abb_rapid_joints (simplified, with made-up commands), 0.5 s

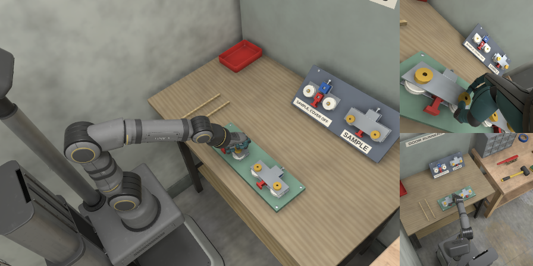R joints 27 -10 7 124 7 30 -8, 433 -114 41, 0 0 -100, 96 -29 0, 10, tips 17 24 90, 15 56 92, 6 37 55. Torso joints 387. Base. Camera 102 -608 891, 25 59 -77, 80 -57 -17
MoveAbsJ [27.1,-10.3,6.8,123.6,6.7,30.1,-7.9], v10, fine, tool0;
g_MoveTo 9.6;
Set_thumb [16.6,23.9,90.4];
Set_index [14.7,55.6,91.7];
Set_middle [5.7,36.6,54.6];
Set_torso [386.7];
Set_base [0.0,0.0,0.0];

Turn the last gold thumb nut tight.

MoveAbsJ [39.8,2.2,38.3,111.4,-42.0,64.4,94.9], v300, fine, tool0;
g_MoveTo 0.0;
Set_thumb [15.6,39.4,82.9];
Set_index [18.5,38.1,82.2];
Set_middle [5.7,37.1,53.5];
Set_base [-0.1,0.0,0.0];
